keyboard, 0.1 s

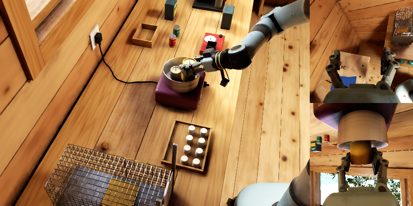R 126 848 948, -69 56 46, -56 -1 -83, 54. L 272 549 150, -82 54 -19, 2 36 93, 104. Camera 1011, 0 75 66, 100 0 0

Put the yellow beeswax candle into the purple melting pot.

R> f4 s1 x8
